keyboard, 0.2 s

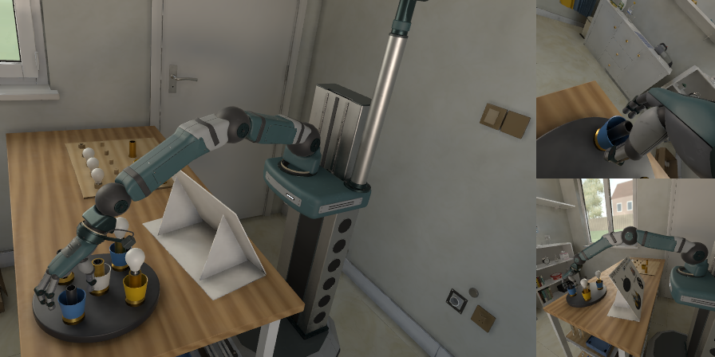R -349 697 692, 0 100 0, -71 0 -71, 71, tips 15 4 124, 21 90 126, 4 90 126. Base. Camera 796, 6 44 89, 99 -14 0

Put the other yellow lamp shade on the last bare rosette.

> a3 r29 w8
